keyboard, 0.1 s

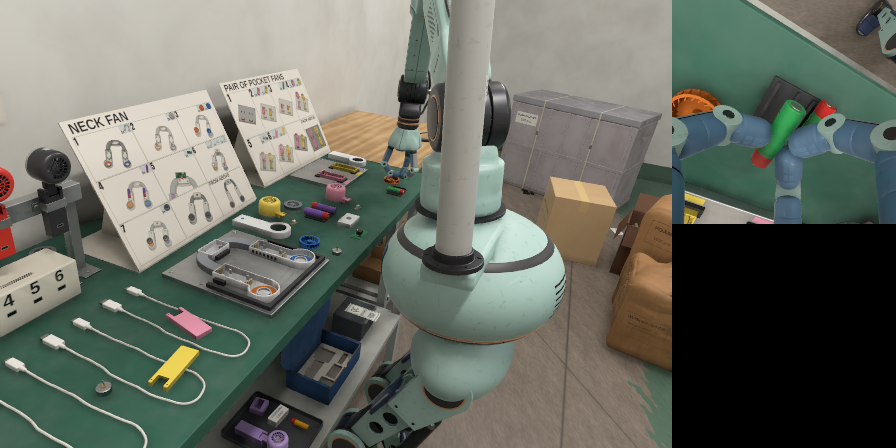R 226 472 1312, 0 100 0, -44 0 -90, 10, tips 0 -18 133, 8 8 130, -7 8 130. Base. Camera 1315, 4 44 90, 100 -8 0

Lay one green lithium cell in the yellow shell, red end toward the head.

> a2 r16 w1 x10
